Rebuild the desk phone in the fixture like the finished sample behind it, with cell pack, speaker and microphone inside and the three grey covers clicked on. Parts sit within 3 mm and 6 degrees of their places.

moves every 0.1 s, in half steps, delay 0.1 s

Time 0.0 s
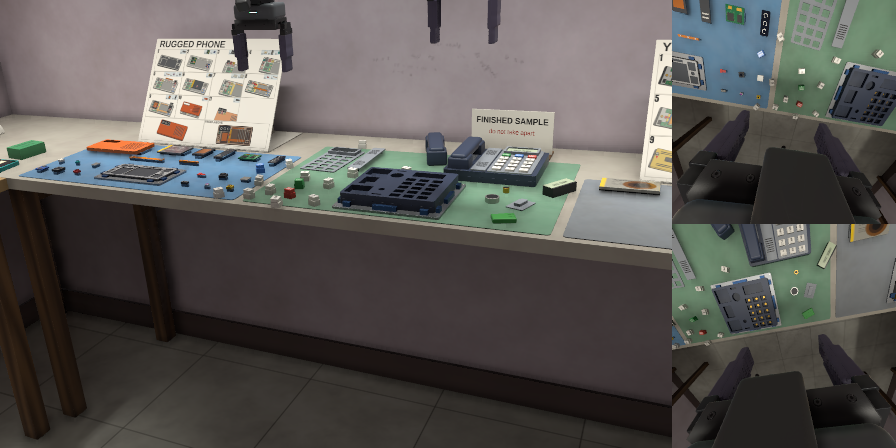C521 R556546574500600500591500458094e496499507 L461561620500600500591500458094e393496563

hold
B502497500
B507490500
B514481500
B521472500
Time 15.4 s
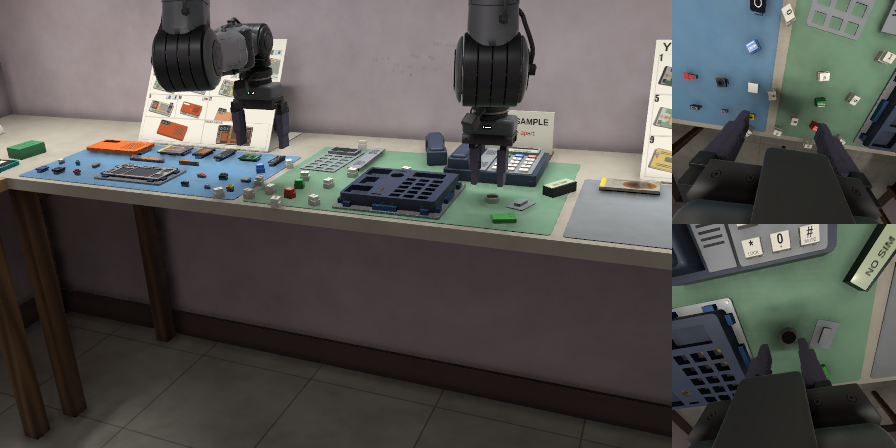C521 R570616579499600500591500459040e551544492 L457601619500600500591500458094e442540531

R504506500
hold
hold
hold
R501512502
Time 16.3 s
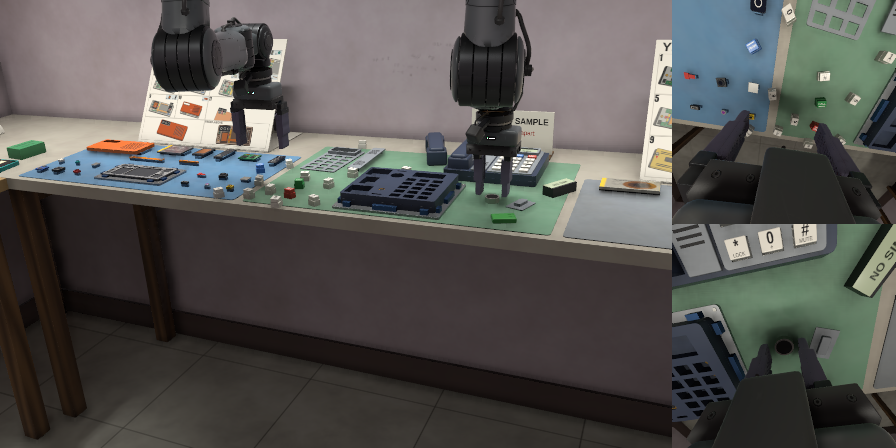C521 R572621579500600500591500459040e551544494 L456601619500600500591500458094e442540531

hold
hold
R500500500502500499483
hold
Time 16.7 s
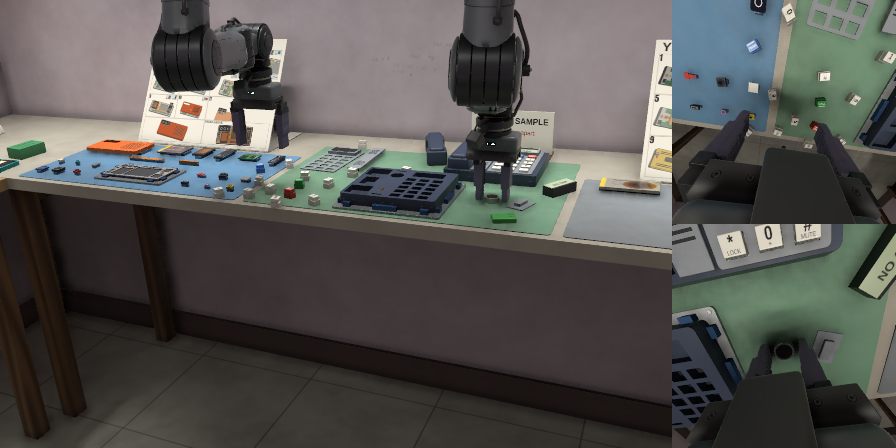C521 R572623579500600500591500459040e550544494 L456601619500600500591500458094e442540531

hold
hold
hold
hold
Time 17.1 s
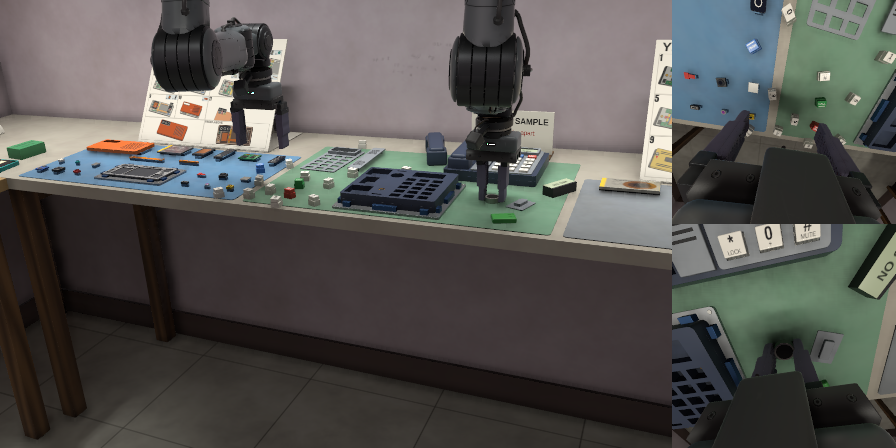C521 R572623579500600501591500459027e550544494 L457601619500600500591500458094e442540531

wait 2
R500494500
R498488501
R491474505
R481460511
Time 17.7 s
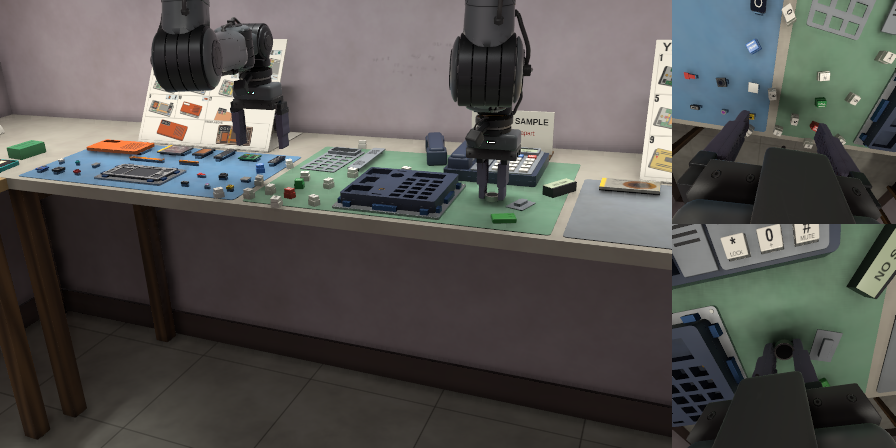C521 R571621579500600500591500459026e551544493 L457601619500600500591500458094e442540531

R456456527501502502500
R430460543
R410474553503500501500
R403490557504498502500
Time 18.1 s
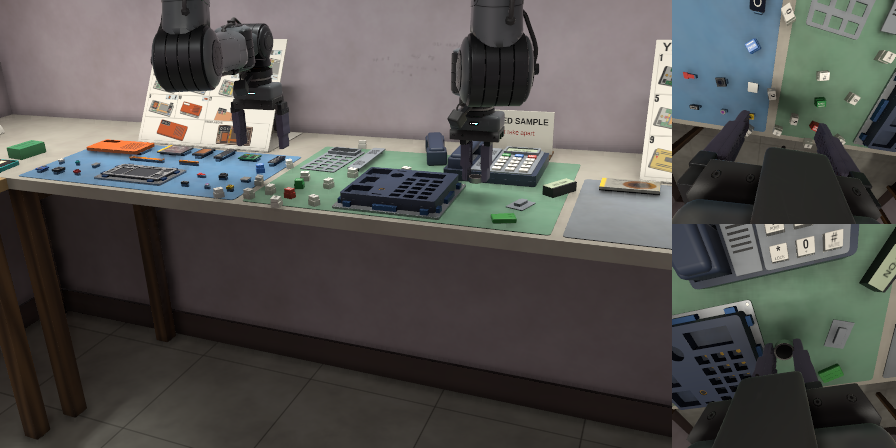C521 R559612586500600502591501458026e556545497 L457601619500600500591500458094e442540531

R399498557
R400500559504500502500
R409504554
R420506546504500502500
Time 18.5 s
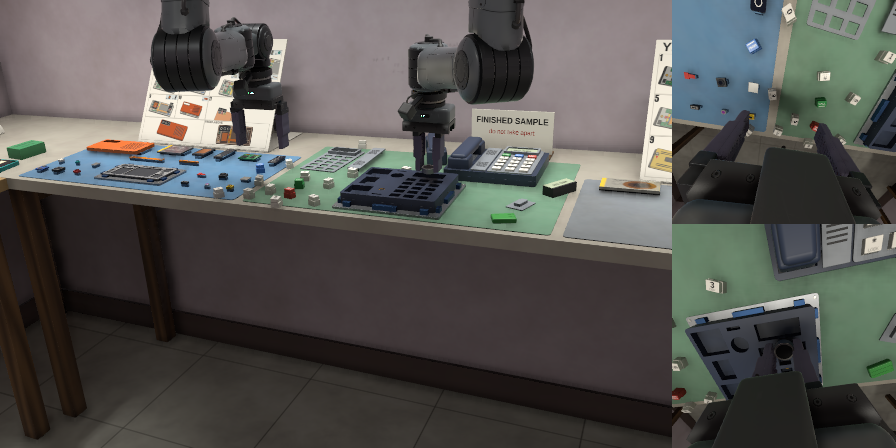C521 R537612599499600504591503459026e554546511 L456601619500600500591500458094e442540531

R446506531
R472504515
R491506505
R498510501
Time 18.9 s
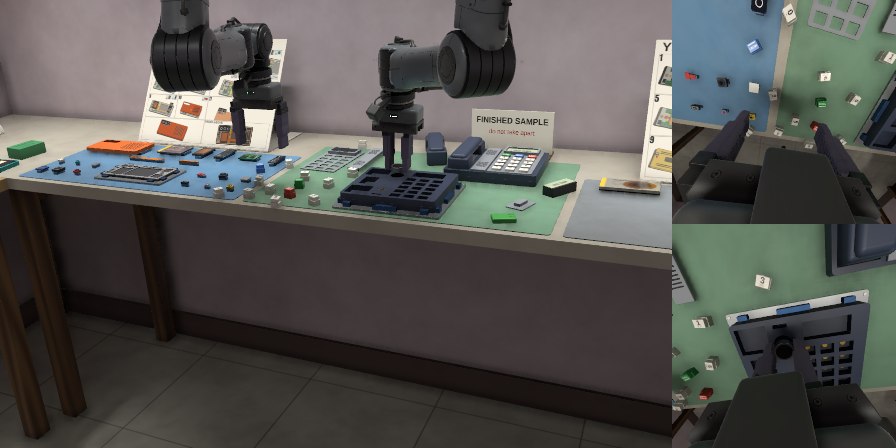C521 R527613605498600505591504459026e550545516 L456601619500600500591500458094e442540531

hold
hold
hold
hold
hold
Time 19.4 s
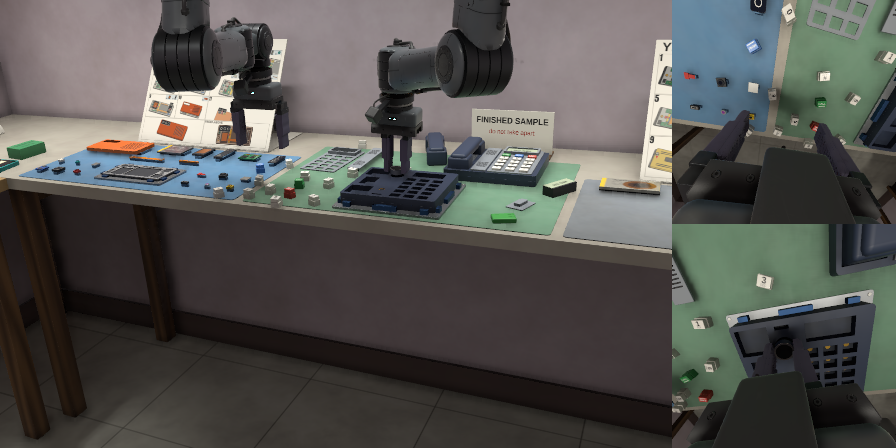C521 R527614605498600505591504459026e550545516 L457601619500600500591500458094e442540531

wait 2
R500504500
R502510499
R502510499
R502506499499500498500
R499508498493500497500
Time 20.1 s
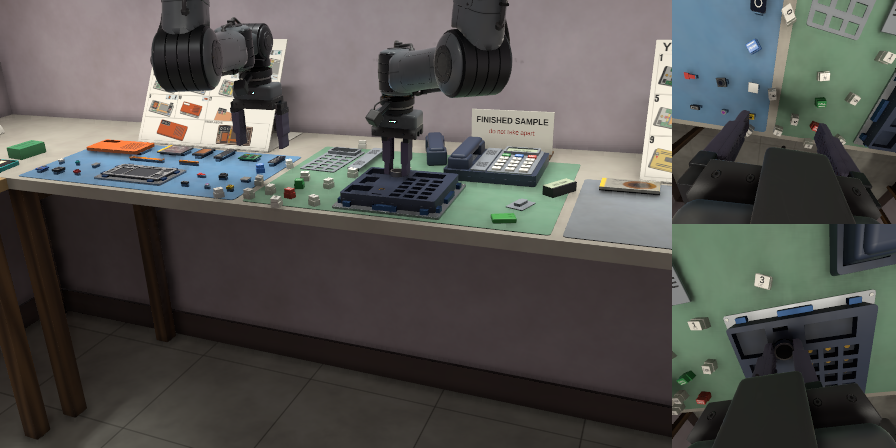C521 R527616605498600505591504459026e550545516 L457601619500600500591500458094e442540531

R499510498491500496500
R500506500
R500504500498500501500
hold
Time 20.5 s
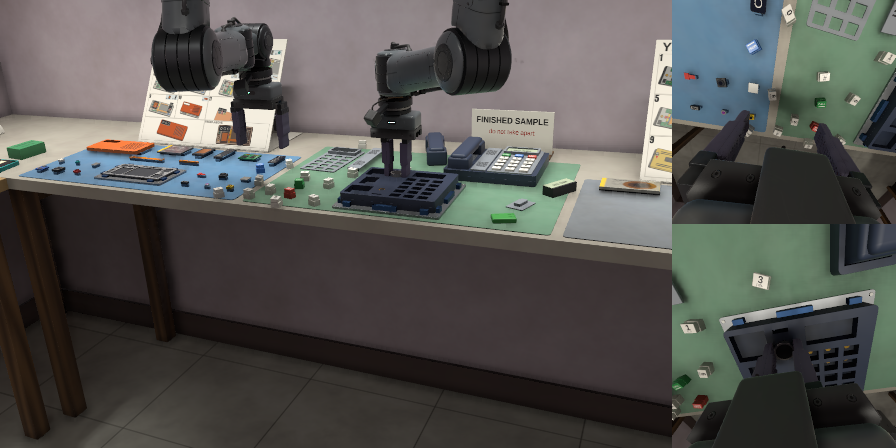C521 R527617605500600500591500459026e550545519 L457601620500600500591500458094e442540531

hold
R500500500
hold
hold
hold
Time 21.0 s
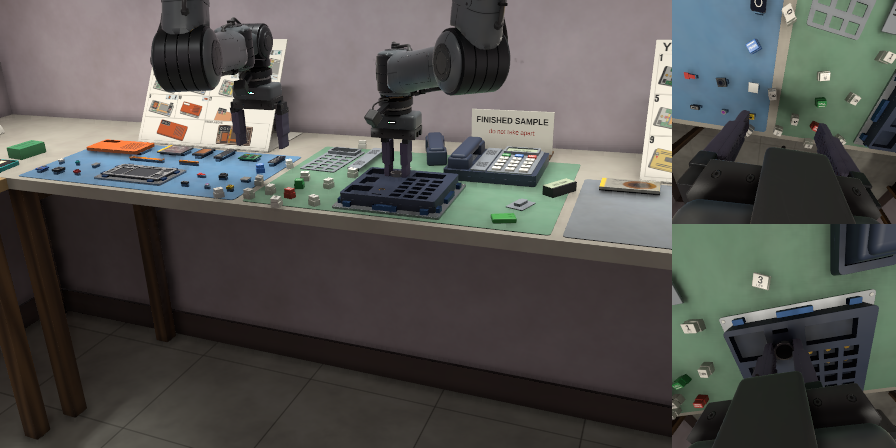C521 R527617605500600500591500459026e550545519 L457601619500600500591500458094e442540531

R500500500500500500510
R500502500500500500506
R499504498
hold
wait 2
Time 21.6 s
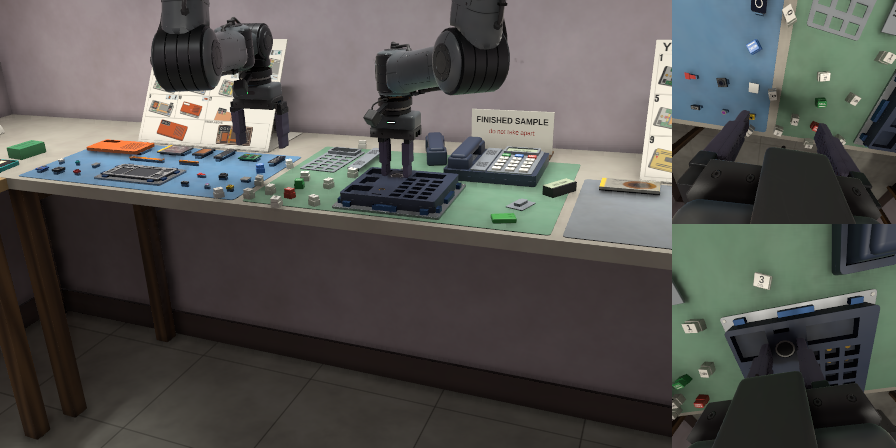C521 R527617605500600500591500459036e550545519 L456601620500600500591500458094e442540531

hold
hold
R501498497500502500500
R508490490500506500500
R520482476500516500509
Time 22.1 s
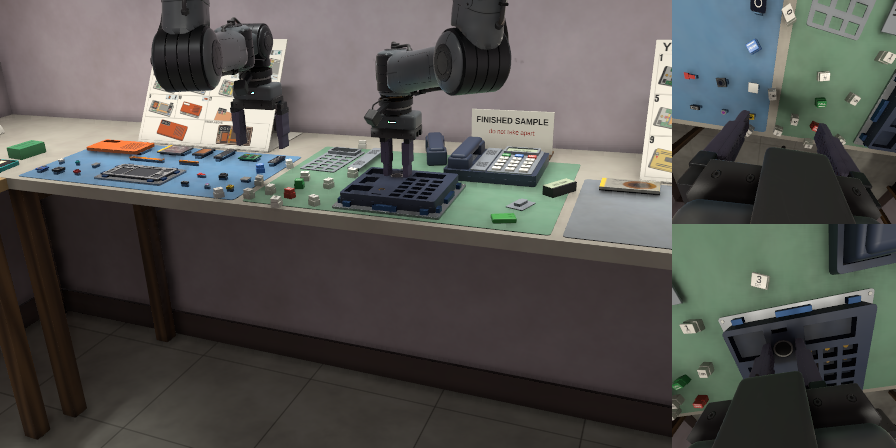C521 R528616604500600500591500458032e550545519 L456601619500600500591500458094e442540531

R544484450500534500500
R561490427500548500500
R573496413500558500500
R578500410500562500500
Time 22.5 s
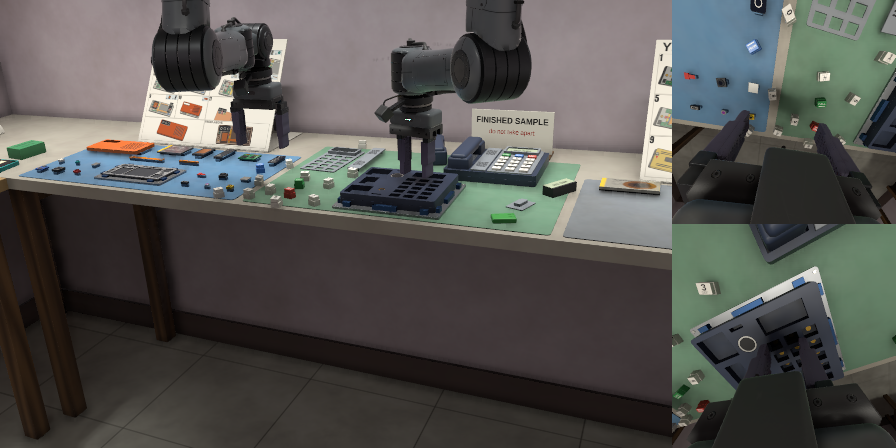C521 R541613589500600500570500429041e556546503 L457601619500600500591500458094e442540531

R578502410500562500500
R577502408500562500500
R577502408500562500500
R575502412500560500500
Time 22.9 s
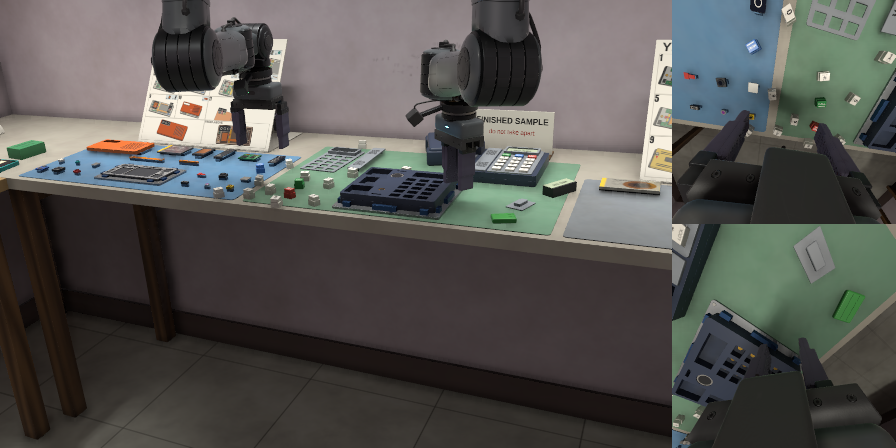C521 R556613571499600500535501406041e553543487 L457601619500600500591500458094e442540531

R570506419499556498500
R558512434499546498500
R536520459499528498500
R516522481499514498500
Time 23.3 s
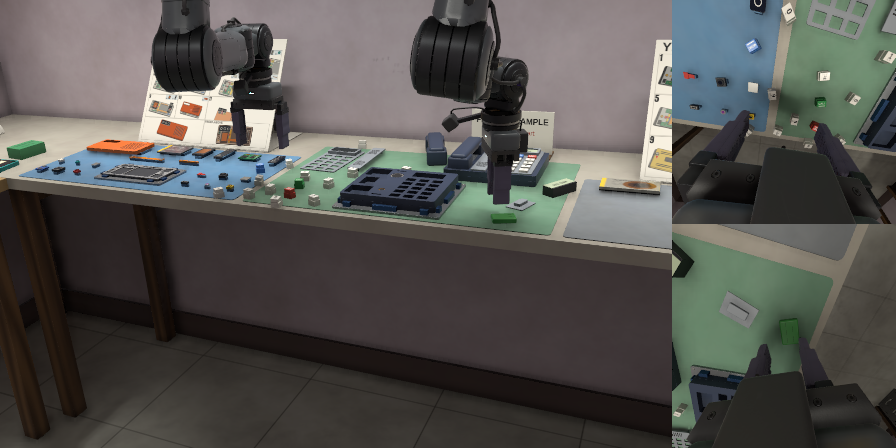C521 R570615554500600500497500400041e536537478 L457601619500600500591500458094e442540531

R506512494
hold
hold
hold
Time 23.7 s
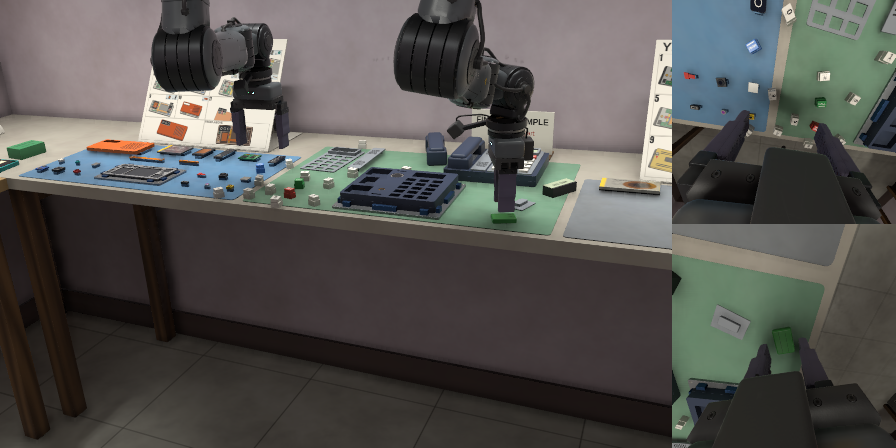C521 R572617553500600500493500400041e532536479 L457601619500600500591500458094e442540531

hold
R500512500
R500524500
R498530501
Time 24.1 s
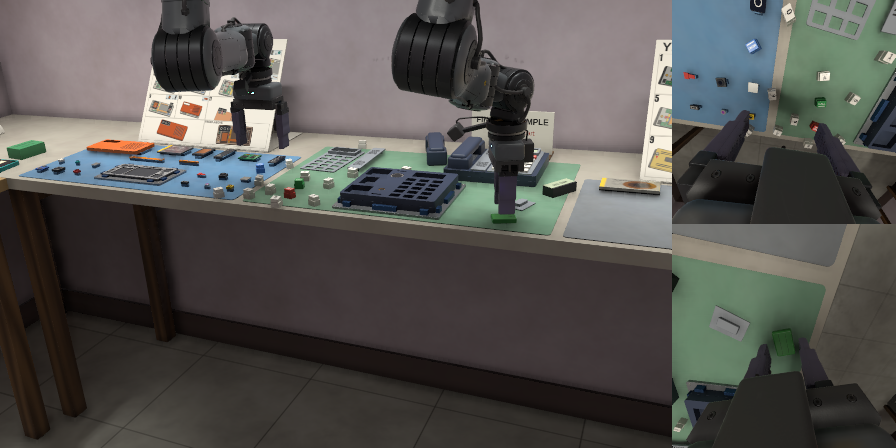C521 R572619553500600500493500400041e531536480 L457601619500600500591500458094e442540531

R500526500
R500516500e494500506
Re502500499
hold
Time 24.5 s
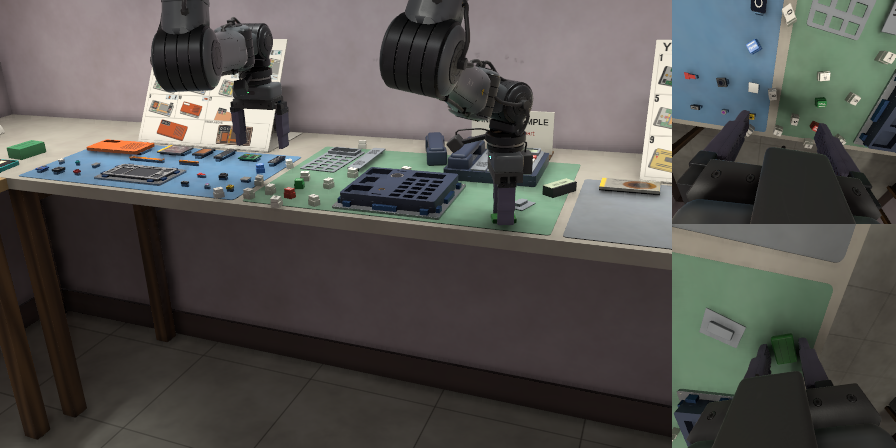C521 R572624553500600500493500400041e528537483 L457601619500600500591500458094e442540531

R500500500501500502483
hold
hold
hold
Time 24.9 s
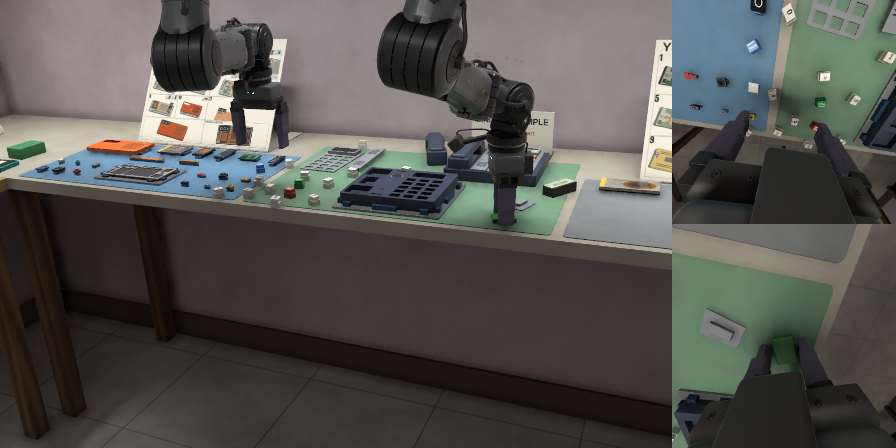C521 R572624553500600501493501400041e527536484 L456601619500600500591500458094e442540531

hold
hold
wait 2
R500494500
R500486500
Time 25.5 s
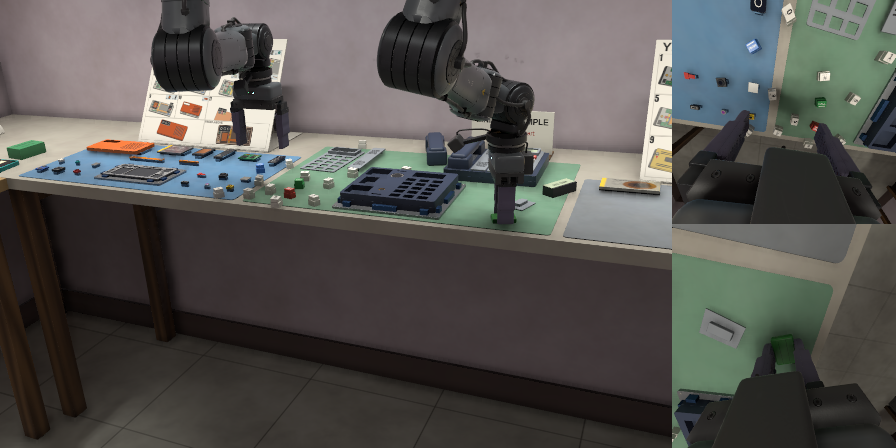C521 R572624553500600501493501400029e527536484 L457601619500600500591500458094e442540531

R494472506499496498500
R485460514499490498500
R462460533500476500500
R435466551503462501500
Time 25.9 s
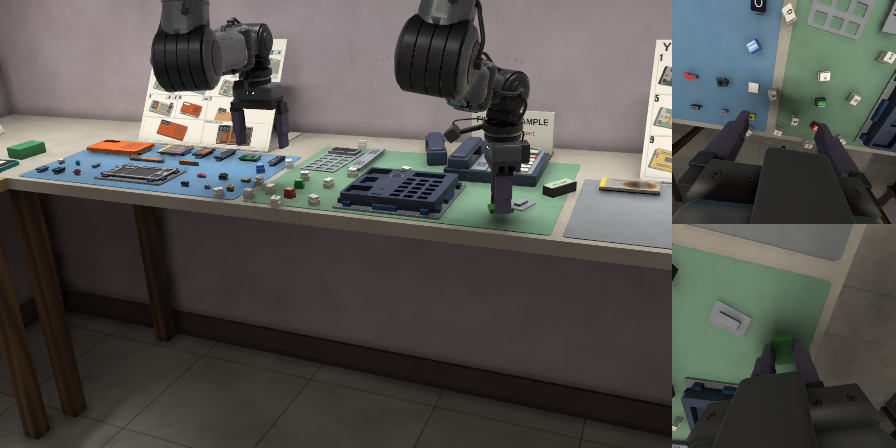C521 R569617555501600500499500400029e538538478 L457601619500600500591500458094e442540531

R419480563503454501500
R414492567503450501500
R412496570503448501500
R410498571503448501500
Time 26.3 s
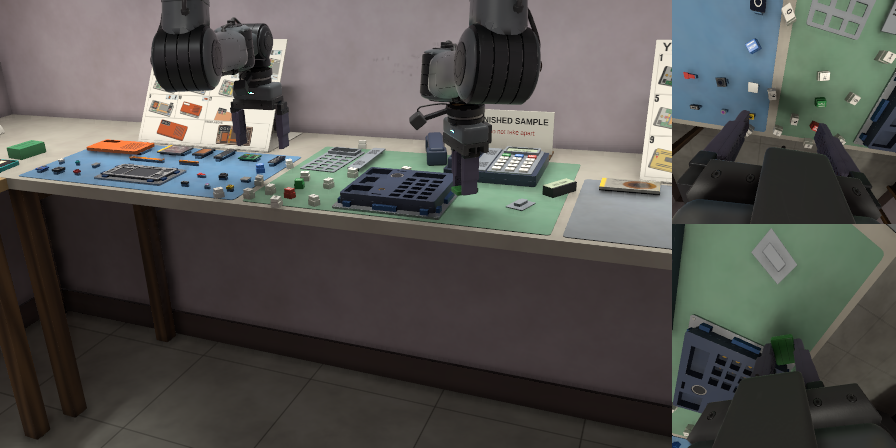C521 R553613567501600502530502405029e552541481 L457601619500600500591500458094e442540531

R410500571503448501500
R410500571503448501500
R408498572503448501500
R410498571504448502500
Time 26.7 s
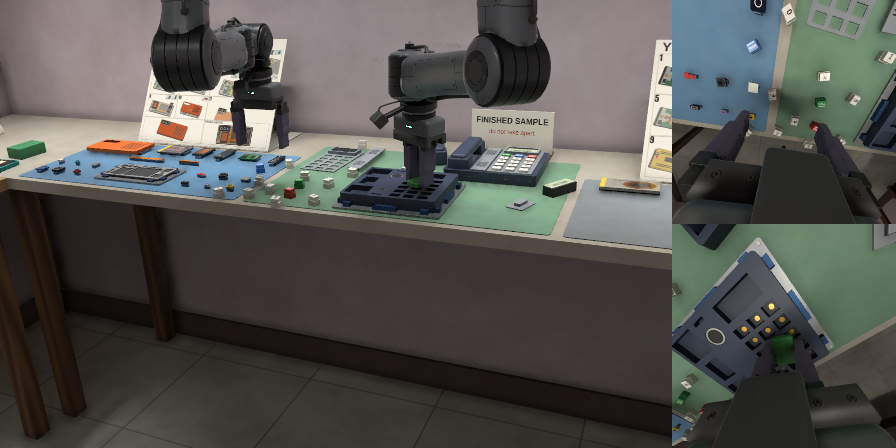C521 R534613582500600504565503424029e557545497 L457601619500600500591500458094e442540531

R418498565502452503500
R428498555501458502500
R453500538503472501500
R475504520501486502500
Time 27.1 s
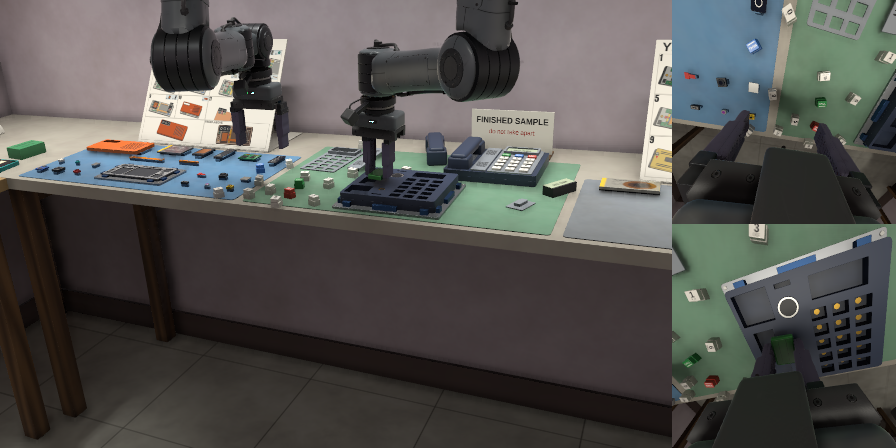C521 R514613598498600505589504455029e549545514 L456601620500600500591500458094e442540531

R491510505501494502500
R498510501
hold
hold
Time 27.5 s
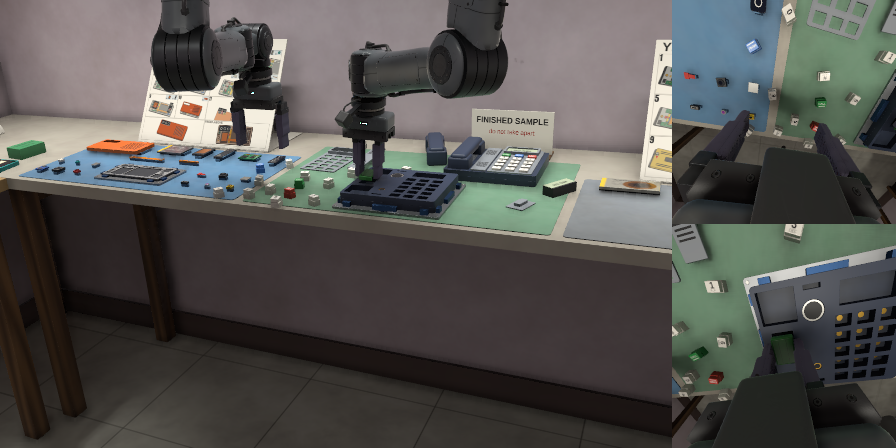C521 R512615599497600505591505459029e547545515 L457601619500600500591500458094e442540531

hold
R500500500
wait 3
R500504500
R500508500
R500508500
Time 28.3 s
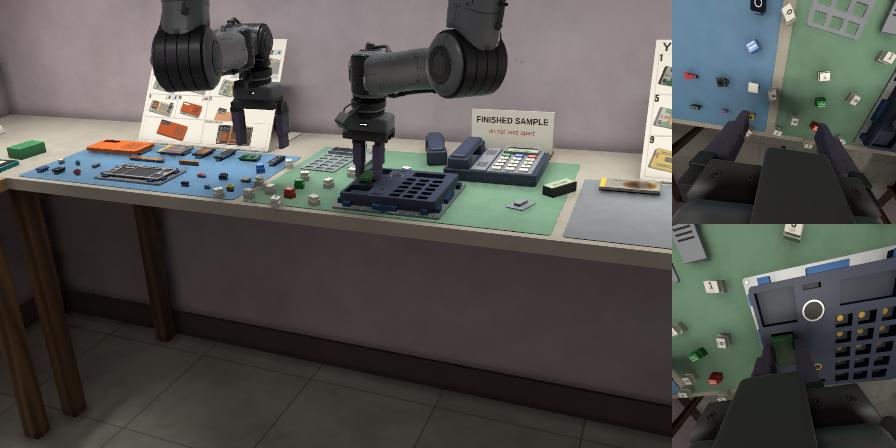C521 R512615599497600505591505459029e547545515 L457601619500600500591500458094e442540531

R502506499497500499500
R500506500493500497500
R500506500491500494500
R500504500495500496500
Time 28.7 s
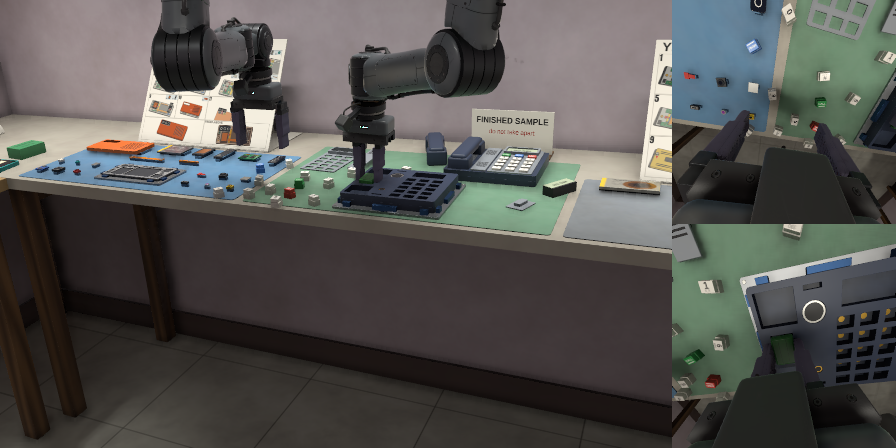C521 R512617599498600503591503459029e547545516 L457601619500600500591500458094e442540531

R500504500
hold
R500504500500500500500
hold
R500500500
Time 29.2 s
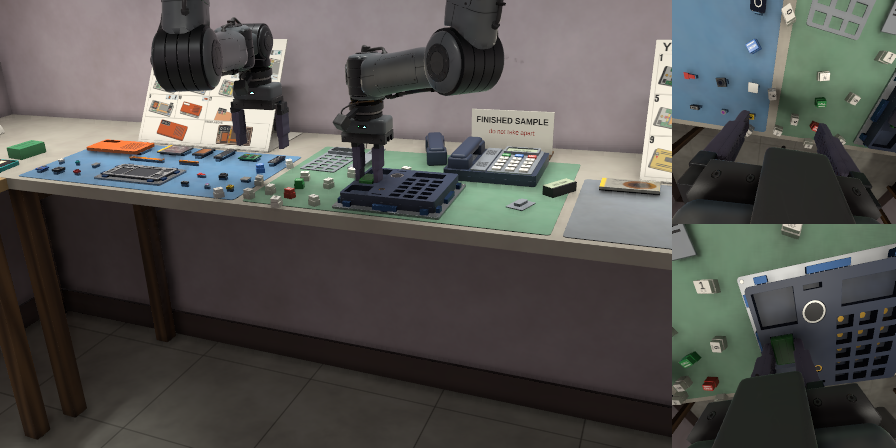C521 R512617599500600500591500459029e547545519 L457601619500600500591500458094e442540531

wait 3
R500500500500500500510
R500502500500500500506
hold
hold
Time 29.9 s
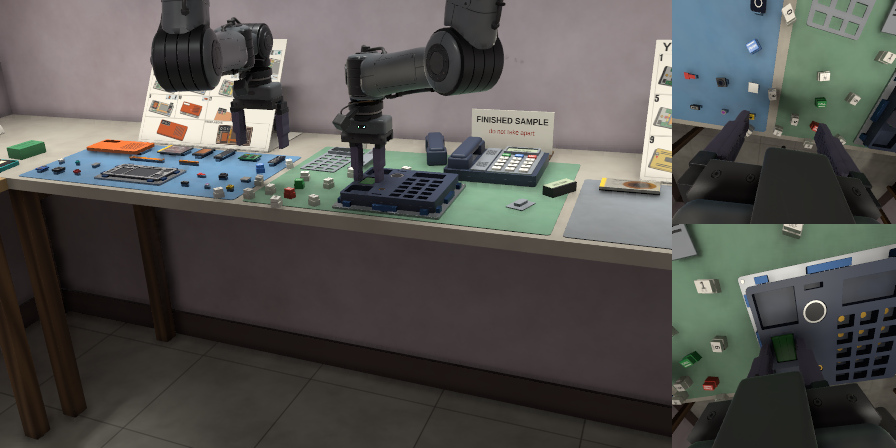C521 R512617599500600500591500459039e547545519 L456601619500600500591500458094e442540531

hold
hold
hold
hold
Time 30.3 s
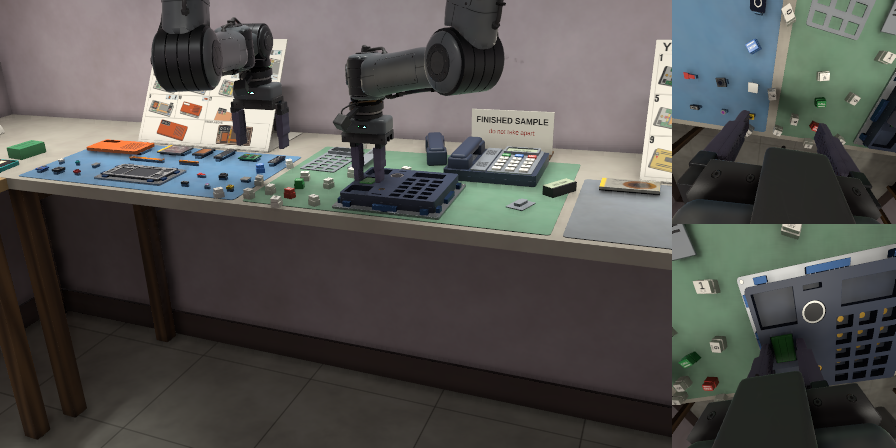C521 R512617599500600500591500459035e547545519 L457601619500600500591500458094e442540531

hold
R500498500
R501492502500502500500
R499490503
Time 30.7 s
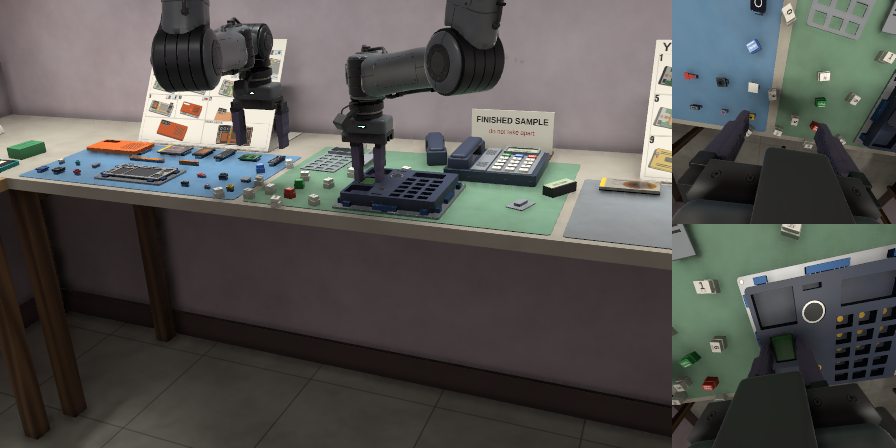C521 R513616599500600500591500458035e547545519 L456601619500600500591500458094e442540531

Re513502499
hold
Re517500497
hold
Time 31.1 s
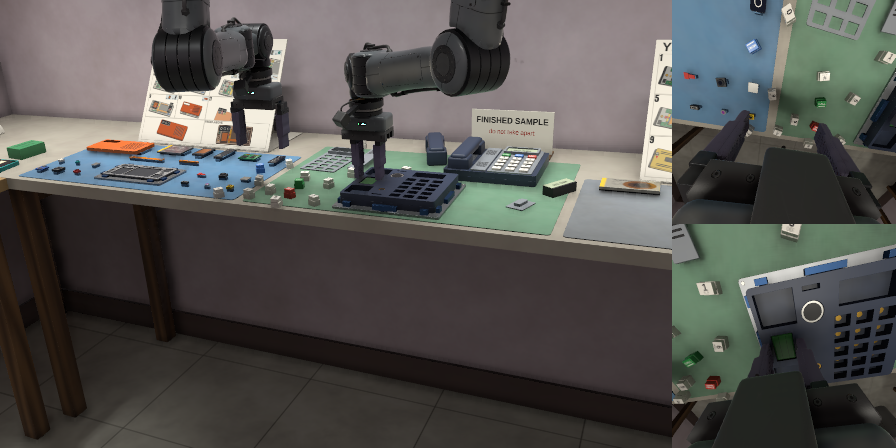C521 R512615599500600500591500458035e549545519 L457601619500600500591500458094e442540531

Re513500502
R502498503501502502495
R518492522501510502500
R533486543500518500500
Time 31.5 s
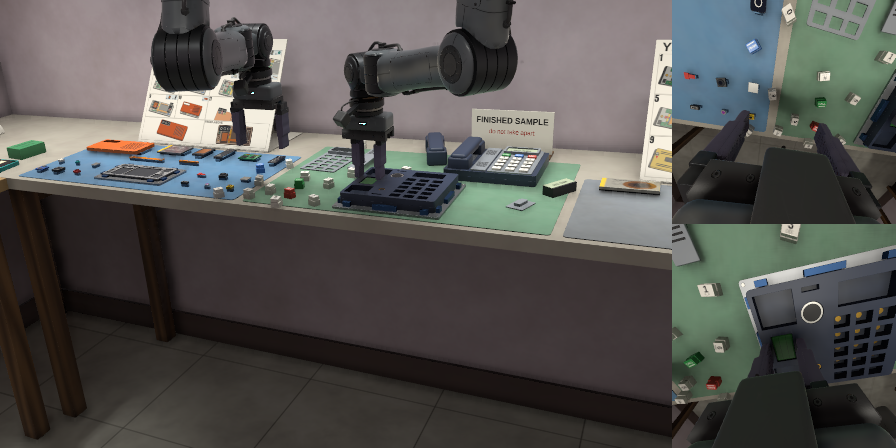C521 R513615600500600500590500456035e552545519 L457601619500600500591500458094e442540531

R553488571500530500500
R569496587500538500500e496488563
R570502588500538500500e501484570
R562506579500534500500e501482567
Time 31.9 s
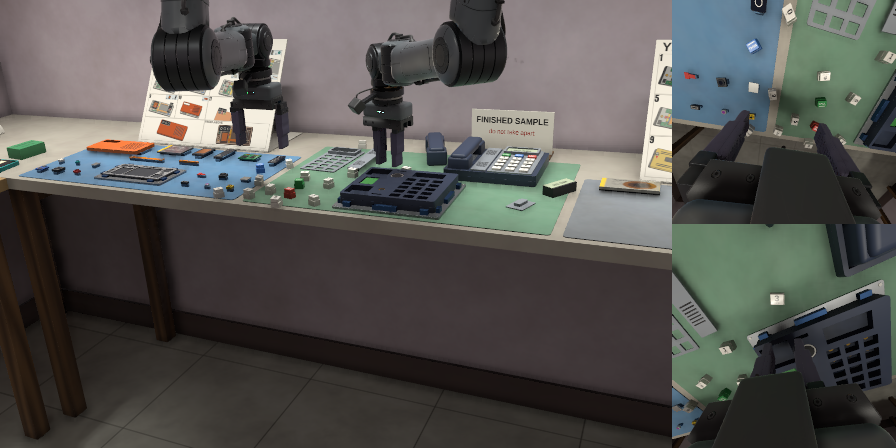C521 R528614619500600500575500433030e551542532 L457601619500600500591500458094e442540531

R541510552500524500500e501486548
R521510527500512500500e504490526
R508508509
R501502502502502499500
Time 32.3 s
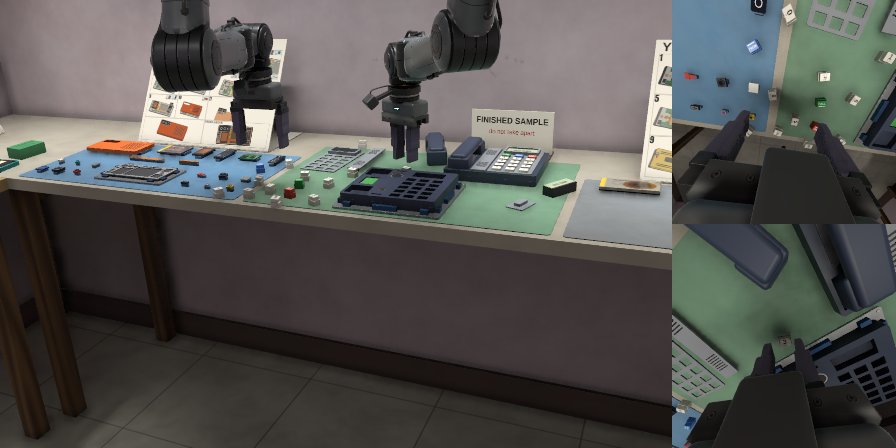C521 R534616626500600500566500425030e551540540 L456601619500600500591500458094e442540531

hold
R499500498500500500500
hold
R500500500
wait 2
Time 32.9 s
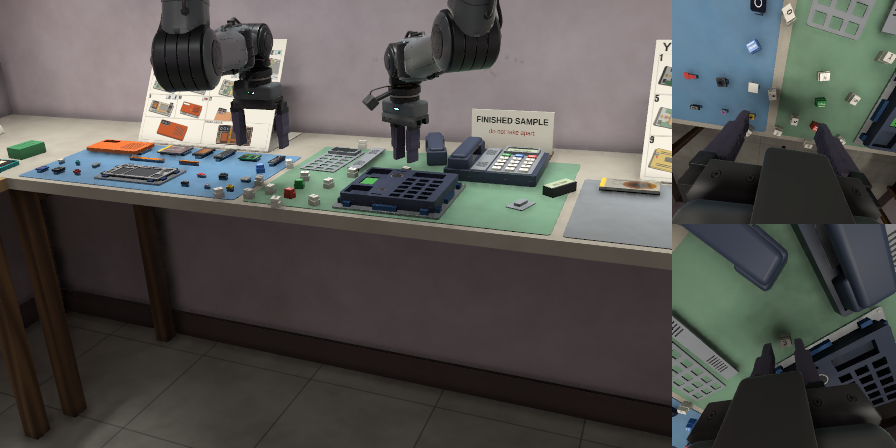C521 R534616626500600500566500425030e551540540 L457601619500600500591500458094e442540531

R502510499
R502522499500498500500
R502524499
R500520500
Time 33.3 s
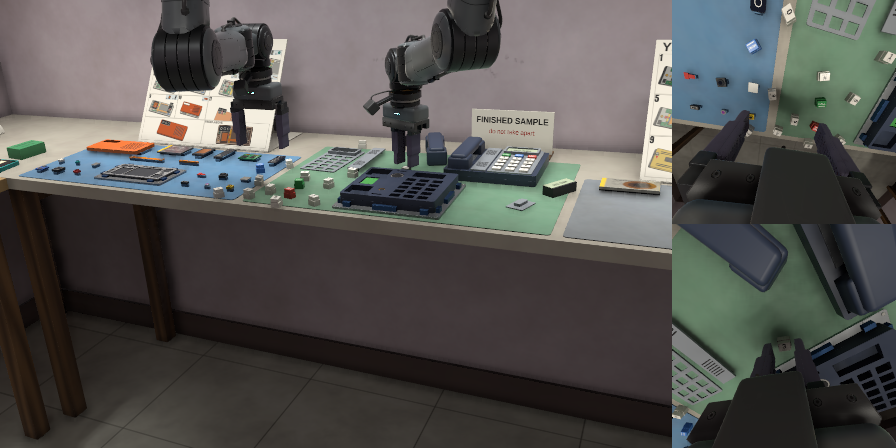C521 R534619626500600500566500425030e551540540 L457601619500600500591500458094e442540531

R500512500
hold
hold
R500500500500500500483
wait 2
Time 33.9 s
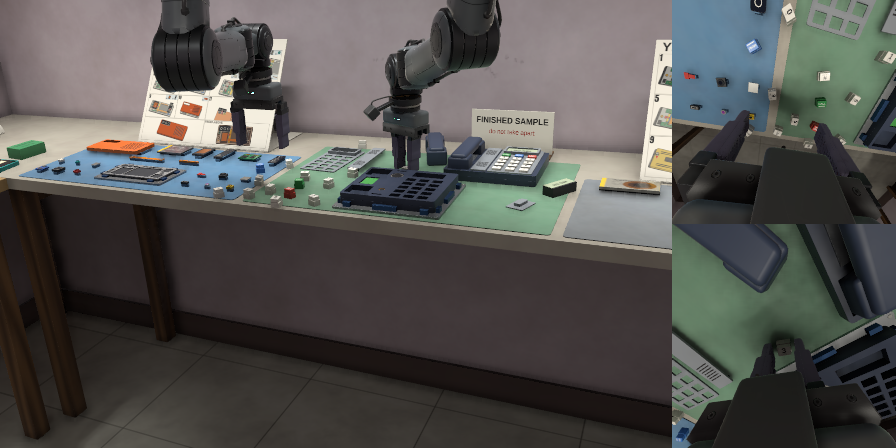C521 R534621626500600500566500425030e551540541 L457601619500600500591500458094e442540531

hold
hold
hold
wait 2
R500490500
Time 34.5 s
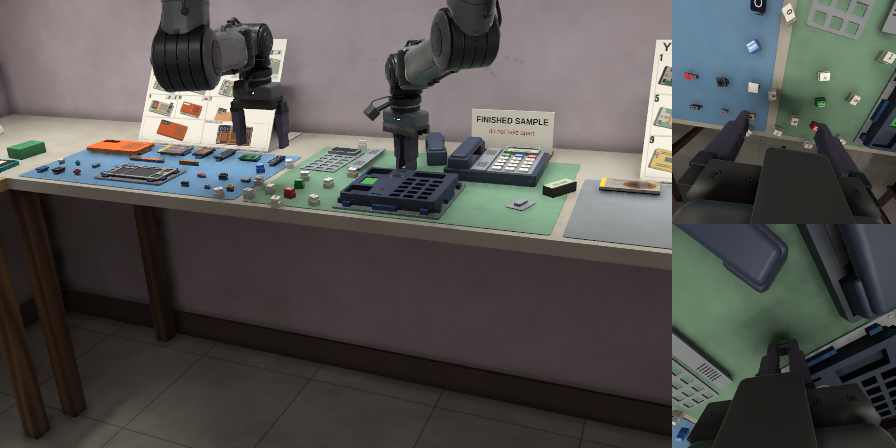C521 R534621626500600500566500425017e551540541 L457601619500600500591500458094e442540531

R500478500
R503460489500496500500
R506448475502492499500
R514458442504484500500
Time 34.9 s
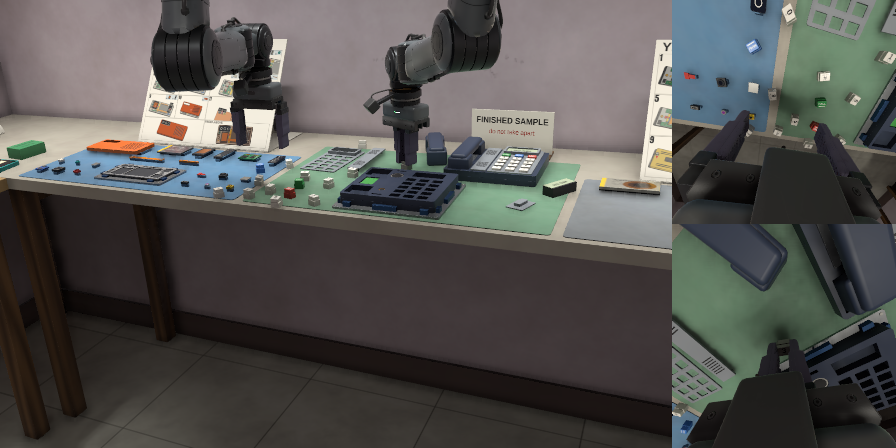C521 R534614625500600501568501427017e552542536 L456601620500600500591500458094e442540531

R522476409504474500500
R529492386506468499500
R529500379507466500500
R526502386508468502500
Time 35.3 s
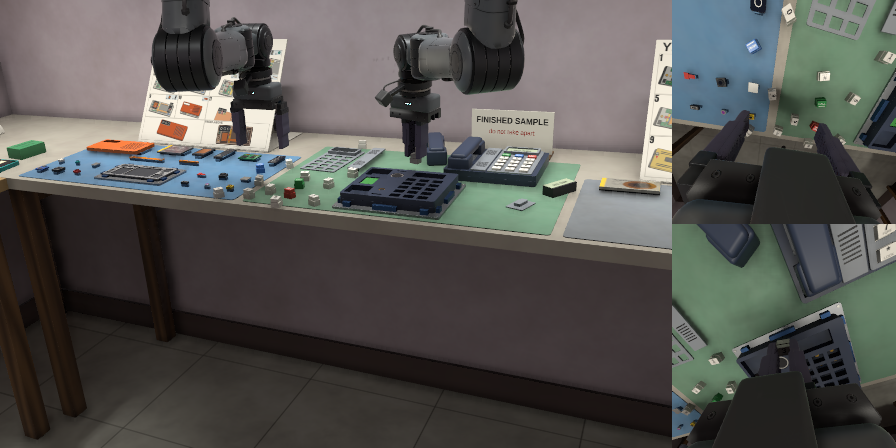C521 R539609608500600505579503439017e557546517 L457601619500600500591500458094e442540531

R523504399507472500500
R517508431504480500500
R510512466503490501500e516492465
R503514489503496501500
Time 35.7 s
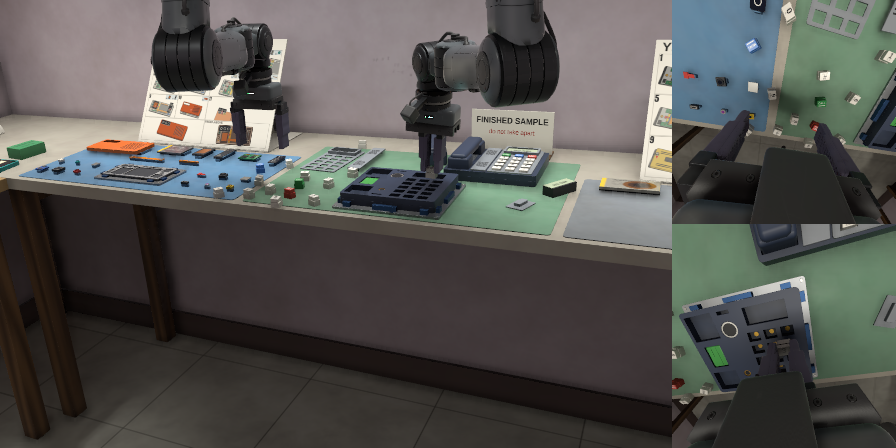C521 R544610586498599510590506457017e561544493 L457601619500600500591500458094e442540531

R501512497
R499508498
hold
hold
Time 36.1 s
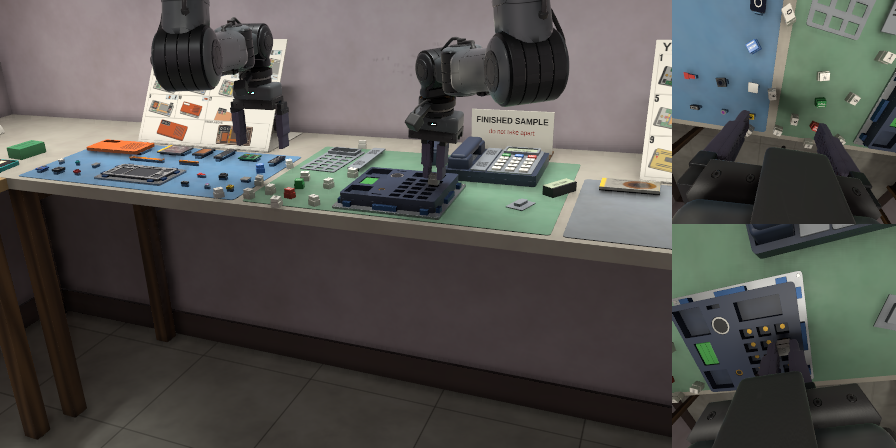C521 R544612585497599511591507459017e563544491 L456601619500600500591500458094e442540531

hold
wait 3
R500504500
R502506499
R502506499497500499500
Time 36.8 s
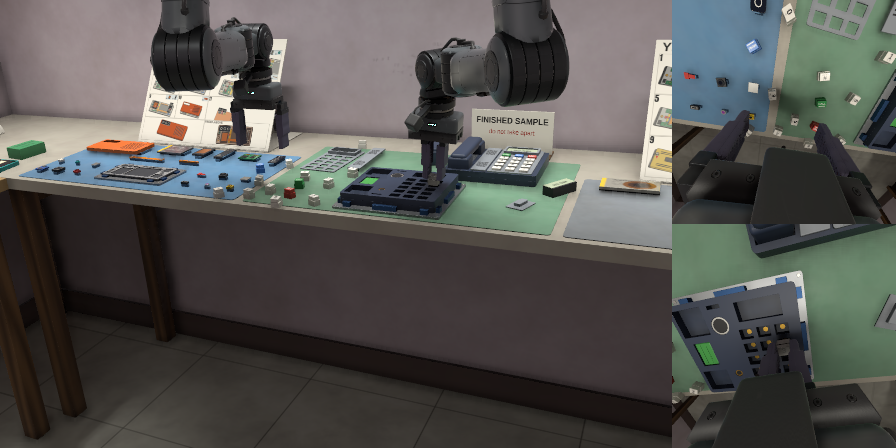C521 R544613585497599511591507459017e563544492 L456601619500600500591500458094e442540531

R502506499495500499500
R500510500488500496500
R499510503482500494500
R499510503486500497500
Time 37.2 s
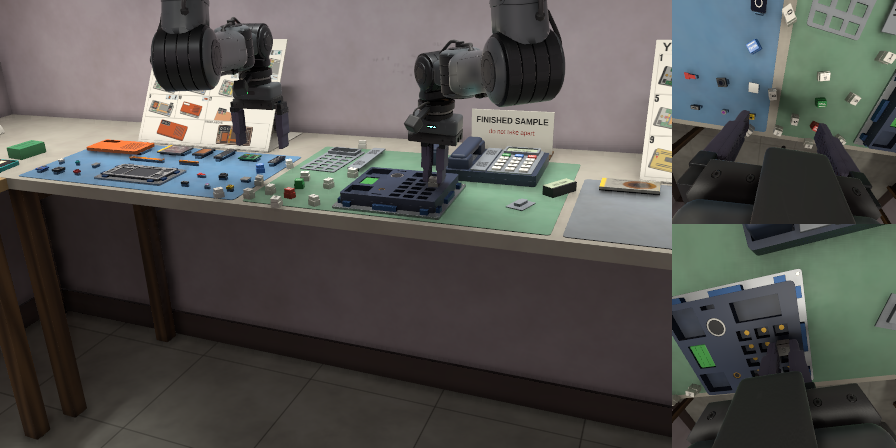C521 R544614585499600507591504459017e562544494 L456601619500600500591500458094e442540531

R501510502
R500506500
hold
hold
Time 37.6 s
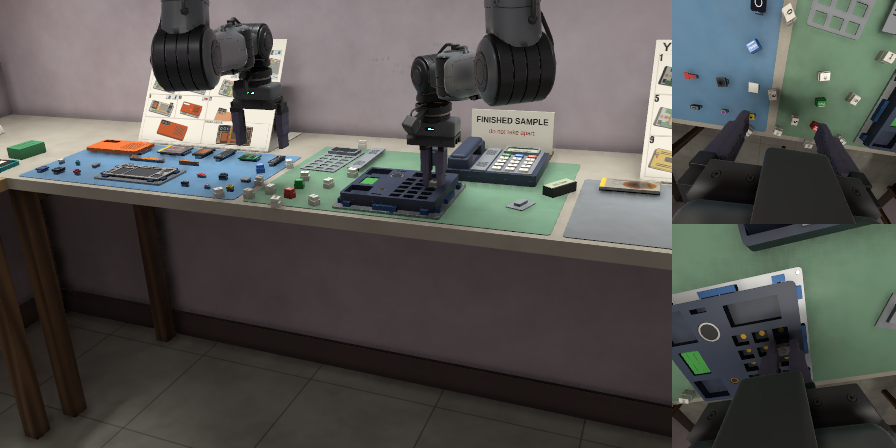C521 R544616585500600500591500458017e561545498 L457601619500600500591500458094e442540531

R500500500500500500510
R500500500500500500506
hold
hold
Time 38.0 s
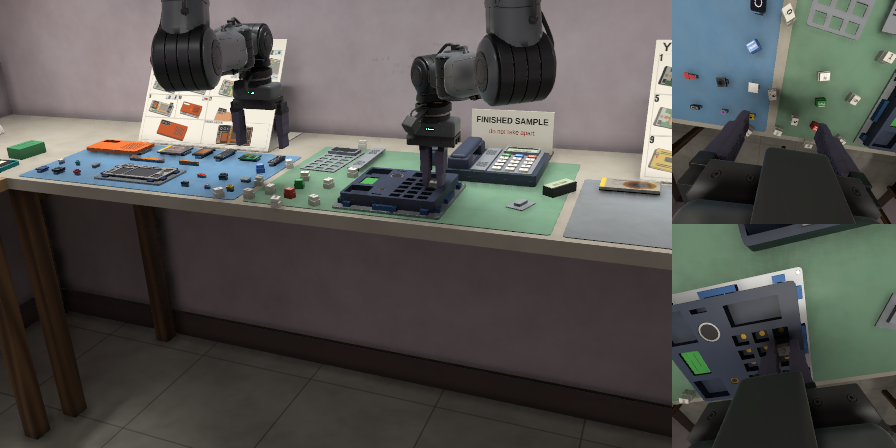C521 R544616585500600501591500458025e561545498 L457601619500600500591500458094e442540531

hold
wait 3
R500498500
R502488499
R507480500500496500540
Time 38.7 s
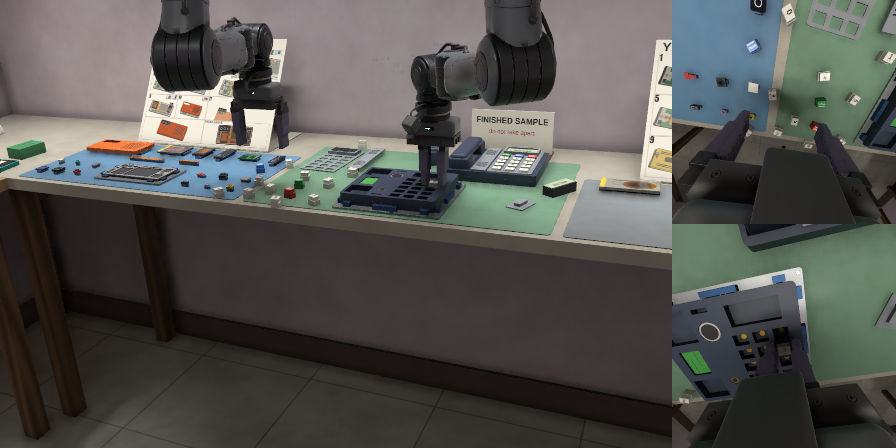C521 R544616585500600501591500458023e561545498 L457601619500600500591500458094e442540531

R528480499500486500540
R557482501500476500540
R588490502500462500540
R611496502500452500538
